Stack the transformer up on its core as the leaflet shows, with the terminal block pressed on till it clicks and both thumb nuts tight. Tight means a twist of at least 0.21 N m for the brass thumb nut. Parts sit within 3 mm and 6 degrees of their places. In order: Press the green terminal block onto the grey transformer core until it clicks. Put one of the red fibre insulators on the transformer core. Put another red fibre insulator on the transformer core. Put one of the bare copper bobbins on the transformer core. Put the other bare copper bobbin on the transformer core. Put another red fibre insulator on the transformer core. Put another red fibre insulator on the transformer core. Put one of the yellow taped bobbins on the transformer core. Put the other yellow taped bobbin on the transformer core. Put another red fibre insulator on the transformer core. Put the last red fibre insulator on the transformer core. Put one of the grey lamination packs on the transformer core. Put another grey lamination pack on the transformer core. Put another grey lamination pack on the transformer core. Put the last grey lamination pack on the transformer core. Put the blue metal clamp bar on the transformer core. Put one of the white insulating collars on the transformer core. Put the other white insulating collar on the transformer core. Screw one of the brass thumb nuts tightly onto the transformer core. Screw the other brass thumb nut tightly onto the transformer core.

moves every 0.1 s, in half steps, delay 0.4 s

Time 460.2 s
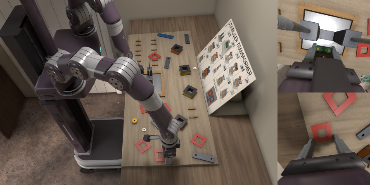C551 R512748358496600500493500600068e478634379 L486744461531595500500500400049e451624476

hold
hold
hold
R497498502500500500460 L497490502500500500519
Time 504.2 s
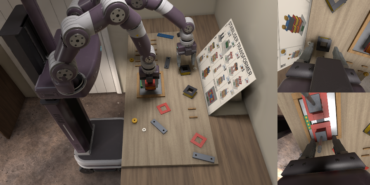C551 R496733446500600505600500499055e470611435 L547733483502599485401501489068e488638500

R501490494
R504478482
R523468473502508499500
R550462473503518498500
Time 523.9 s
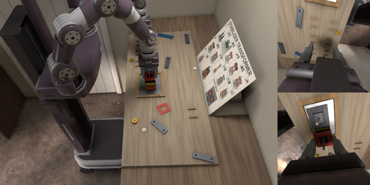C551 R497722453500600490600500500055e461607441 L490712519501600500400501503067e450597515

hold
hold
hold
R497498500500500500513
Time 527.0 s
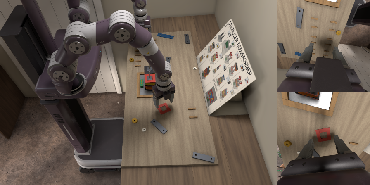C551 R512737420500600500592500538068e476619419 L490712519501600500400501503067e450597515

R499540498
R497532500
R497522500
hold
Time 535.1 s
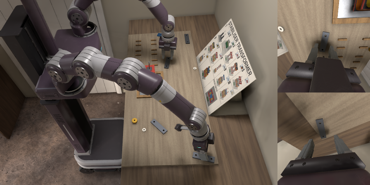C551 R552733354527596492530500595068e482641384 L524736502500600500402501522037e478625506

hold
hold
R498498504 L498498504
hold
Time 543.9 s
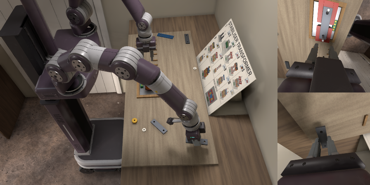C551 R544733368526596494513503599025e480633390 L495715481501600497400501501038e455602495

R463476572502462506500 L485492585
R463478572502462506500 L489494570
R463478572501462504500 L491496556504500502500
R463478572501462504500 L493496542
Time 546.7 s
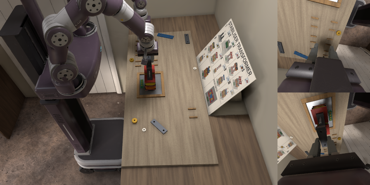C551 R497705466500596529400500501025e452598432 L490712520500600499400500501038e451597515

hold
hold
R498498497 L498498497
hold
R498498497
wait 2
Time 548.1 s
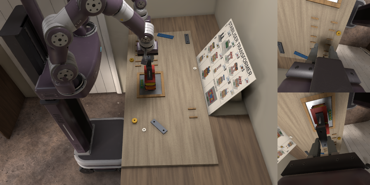C551 R496705466500596529400500501025e452598432 L490712519500600499400500501038e451597515

R498514494
R498516497
R499524498
R499530498
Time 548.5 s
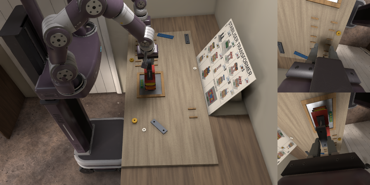C551 R497707463501595532400500501025e453599430 L490712519500600499400500501038e451597515

R499534498
R497536500
R497528500
R497520500
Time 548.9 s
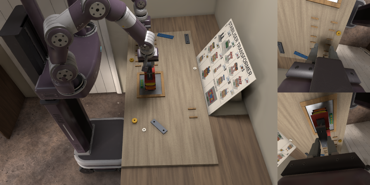C551 R497711462501595532400500501025e455601430 L490712519500600499400500501038e450597515

hold
hold
hold
R499500498502498499513
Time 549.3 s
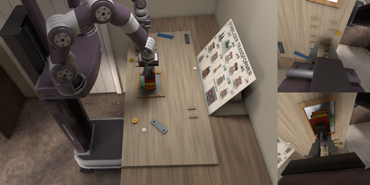C551 R497719462501595532400500501025e459606432 L490712519500600499400500501038e450597515

hold
R497498500500500500500
hold
R496490495
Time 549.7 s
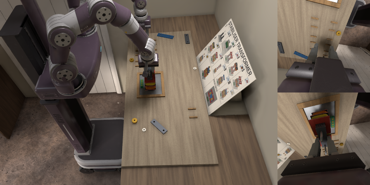C551 R497720463501595532400501501027e459607432 L490712519500600499400500501038e450597515

R498476487
R501470464499498498500
R502478432496492498500e498478467 Le500502500
R505490405492486496500
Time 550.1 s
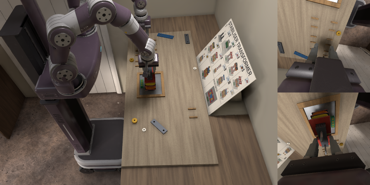C551 R497720463501595532400501500038e459607432 L490712519500600499400500501038e451597515

R505502392489480495500
R505510388488474494500
R503512386485474493500
R503510386485474493500
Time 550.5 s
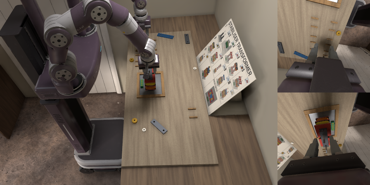C551 R497715453501595530400502496038e457603427 L490712520500600499400500501038e450597515

R505510385485474493500
R505510385484472495500
R505510385485472496500
R506510386485474496500
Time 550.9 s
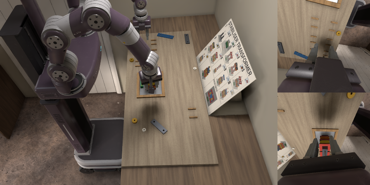C551 R498717429500597523402505479038e458603417 L490712519500600499400500501038e450597515

R505510388485474496500
R505508388483474497500
R505508388484474499500 L497498500
R506508396487476499500
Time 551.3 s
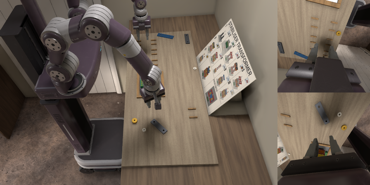C551 R500719405500599515409506459038e460605407 L490712519500600499400500501038e450597515

R504508408489478498500
R503506423490484500500
R501502440493490500500
R501502457
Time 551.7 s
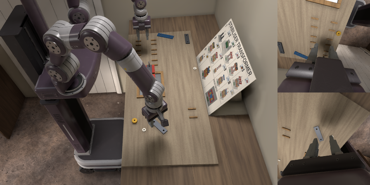C551 R501721382500600505418503443038e461608397 L490712519500600499400500501038e450597515

R502502472
R500500483
hold
hold
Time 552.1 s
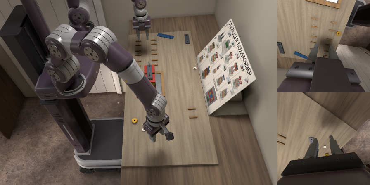C551 R502722367499600501424500434038e462611389 L490712519500600500400500501038e450597515

hold
hold
hold
R498498504
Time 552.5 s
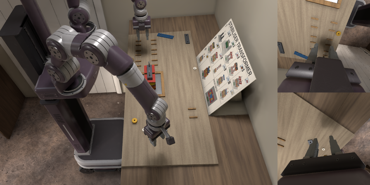C551 R502723363499600500425500434038e462613387 L490712519500600500400500501038e450597515

hold
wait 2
B500504500
B501516501
B503532501
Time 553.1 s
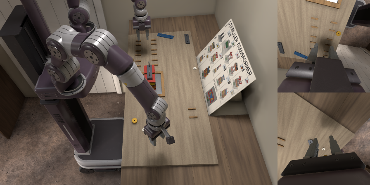C551 R502723364499600500425500434038e462613387 L490712519500600500400500501038e450597515

B504545502
B504551502
B504550502
B504541501
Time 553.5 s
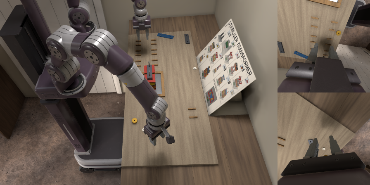C551 R502723365499600501425500434038e462613390 L490712520500600500400500501038e450597517

B502527501
hold
hold
hold
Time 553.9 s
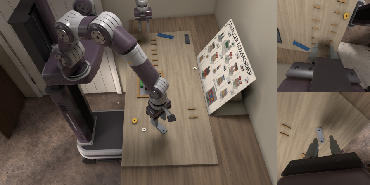C551 R505722389499600500425499434038e464612411 L492712544500600499400500500038e452598538

hold
hold
hold
hold
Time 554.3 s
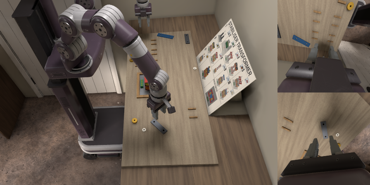C551 R505722394499600500425500434038e465613417 L492712549500600499400500500038e452597544

hold
L514502499
L534508502
L559516506499500498500
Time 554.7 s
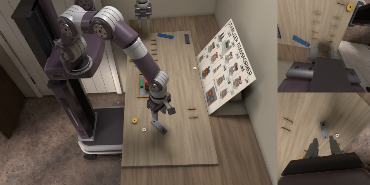C551 R505723394499600500425500434038e465613417 L492712549500600500400500500038e452597544

L580522508499500496500
L593526509
L599524507501502494500
L600526508501502494500
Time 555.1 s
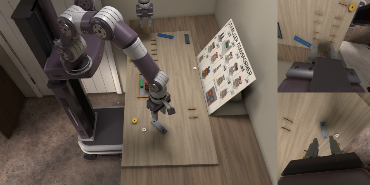C551 R505723394500600500425500434038e465613417 L495713549500600500400500500038e455599545

L602526507500502493500
L603526509500500493500
L603526509500500493500
L600526508500500493500
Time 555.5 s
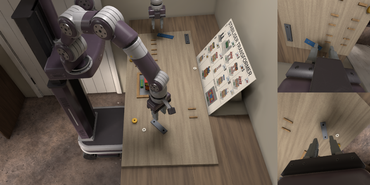C551 R505723394499600500425500434038e465612417 L514718551502600499400502500038e468608546

L595524508500502493500
L582524507
L571526505501500494500
L551530505
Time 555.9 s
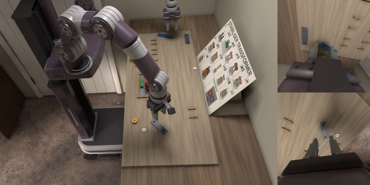C551 R505723394500600500425500434038e465612417 L536724552504600499400504501038e481622547

L532530504
L517524503
L506516501
Re501502502 L500508500e506504501
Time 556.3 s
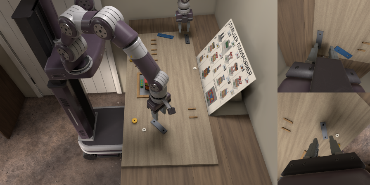C551 R505723394500600500425500434038e465612417 L554730553507600499400507502038e490639547

hold
hold
hold
hold
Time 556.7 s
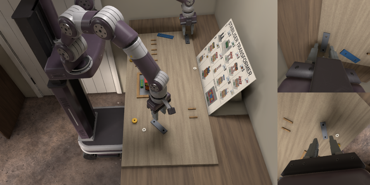C551 R505723394499600500425500434038e465612417 L559735554508600499400508502038e492648548

hold
L497498502
hold
hold
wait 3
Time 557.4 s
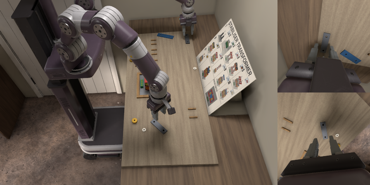C551 R505723394499600500425500434038e465612417 L559736554508600499400508502038e493647548

hold
L496514505
L496532508
L495540506499500498500
L496538505
L497530502
L496522501
hold
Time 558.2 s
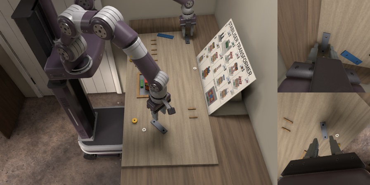C551 R505723394499600500425500434038e465612417 L559739555508600499400508502038e493650548

L498500501
hold
hold
L498498501500500500462
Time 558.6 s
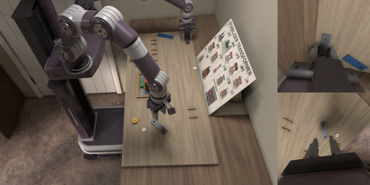C551 R505723394499600500425500434038e465612417 L559746555509600499400509502038e493655549

hold
hold
hold
R498506501 L493488498
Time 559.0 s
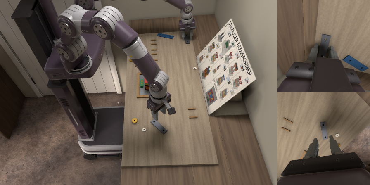C551 R505723394499600500425500434038e465612417 L559746555509600499400509502036e493656549

R497518500 L491472491
R494532499 L483454477
R493542498500502500500 L469442454
R493544498 L455440431
R494538499 L445446419501500504500
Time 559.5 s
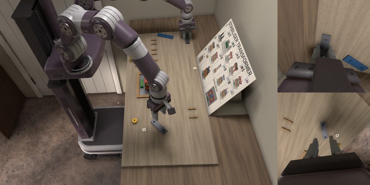C551 R505723394499600500425500434038e465613417 L559746555509600499400509502025e493655549

R497528500 L441454412
R498518501 L441456412
R497510502 L441458412499500506500
L439458413
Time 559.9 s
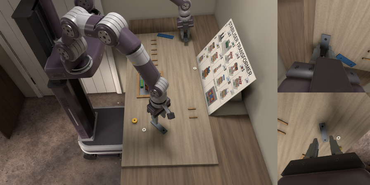C551 R505730394499600500425499434038e468618415 L555737548510600499400510502025e490639543

L441458412
L439460410498500504500
L439460410499500506500
L441460412
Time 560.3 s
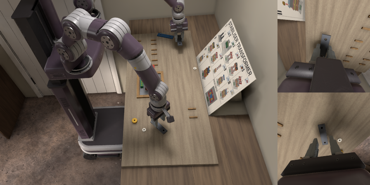C551 R504737394499600500424499434038e469622414 L542727527507600500400507502025e484625533

L443458413501500504500
L441458412
L441460412498500504500
L439464410498500504500
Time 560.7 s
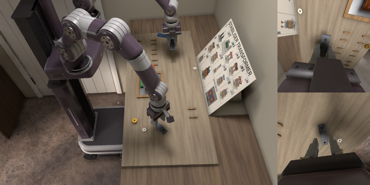C551 R504737394499600500424499434038e469622414 L529718509505600500400505501025e476615523

L441470409
L441478409500500503500
L445484414500500503500
L449488423498500504500
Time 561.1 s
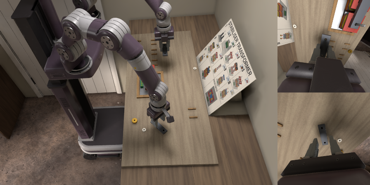C551 R504737394499600500424499434038e469622414 L517710490504600500400504501025e467609514

L456490436
L463494450500500503500
L473496463
L482496476
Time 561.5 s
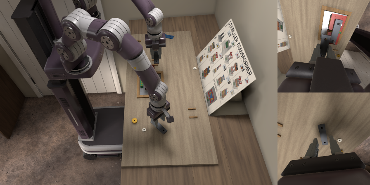C551 R504737394499600500424499434038e469622414 L505706471502600500400502501025e460607505

L491494487
L494496495
hold
hold
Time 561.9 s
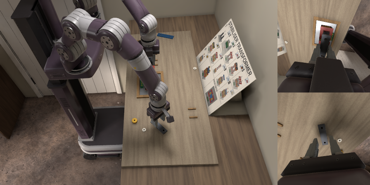C551 R504737394499600500424499434038e469622414 L498705459500600500400500501025e457608499

hold
hold
hold
L500498503
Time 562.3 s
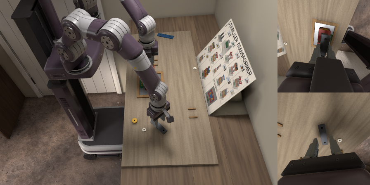C551 R504737394499600500424500434038e469622414 L497704457500600500400500501025e456608498

hold
hold
L498496504
hold
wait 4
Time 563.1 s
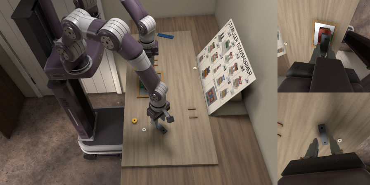C551 R504737394499600500424500434038e469622414 L497704457500600500400500501025e456608498

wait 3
R500516503 L497504510498500497500
R500534503499500498500 L497508517498498494500
R498540504 L498510521498498494500
R498538504 L497510520498500494500
R498530504 L498510514
R497520502 L497510510499500498500
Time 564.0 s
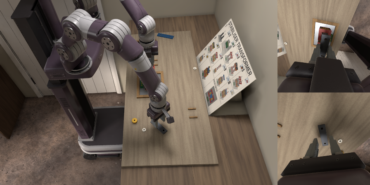C551 R504739394499600500424500434038e470623414 L497705458501600499400501501025e456607499

R498508501 L498512507
R497502502 L498514504
L498518501
L498524501
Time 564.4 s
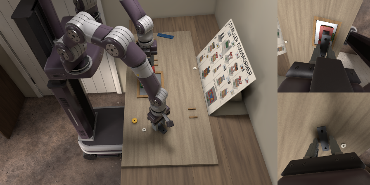C551 R504746394499600500424500435038e472629413 L497707461505600498400505500025e455606500

L497528502
R498498501 L497530502
L497524502
L500514503
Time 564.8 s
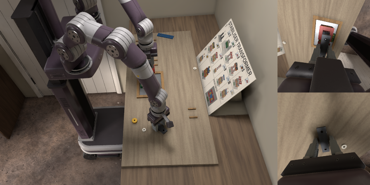C551 R504748394500600500424500434038e473630413 L497712462505600498400505500025e456608500

L498506504
L497500502
L497500502
hold
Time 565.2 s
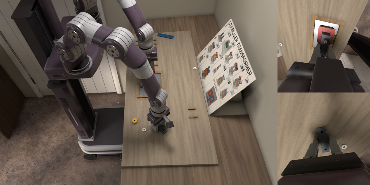C551 R504748394500600500424500434038e473630413 L497718462505600498400505500025e458612498

R498498501500502500462 L497502502500498500517
hold
hold
hold
R498494504 L498494501
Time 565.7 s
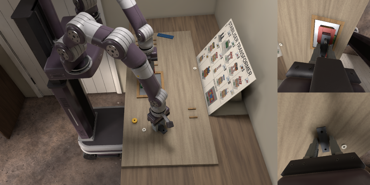C551 R504748394500600500424500435038e473630413 L497718462505600498400505500025e458612498

R498480507 L499478506
R496460515 L501462512
R493440535500506500500 L506448535498494501500
R491426556500512500500 L513444562498488501500
R491424576500520500500 L519458587498478501500
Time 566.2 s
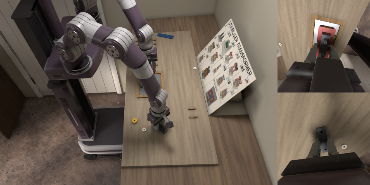C551 R504748394500600500424500435025e473630413 L497719462505600498400505499042e458612497

R489428587501528502500 L524478601501468502500
R487434591501532502500 L526492607501464502500
R487434591503530500500 L526498607501464502500
R487434591503530500500 L525500608501462502500
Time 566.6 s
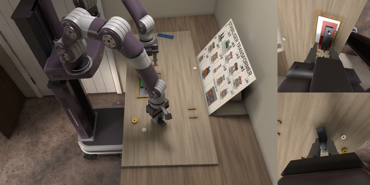C551 R504737400500600499421500438025e470620418 L499709468505600497400505495042e457605504

R487434594501532502500 L525502608501462502500
R487434594501532502500 L525508608501464502500
R488436593503530500500 L526514607501464502500
R488444595503530500500 L526522607502462503500
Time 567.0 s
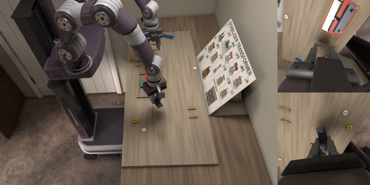C551 R502723419500600499410500456025e464607431 L505706490504600497404503471042e458601516

R486458597501530502500 L526528603501462502500
R488478593501526502500 L524536601501464502500
R491494583503522500500 L523542599503464500500
R492502568503516500500 L525544598503462500500
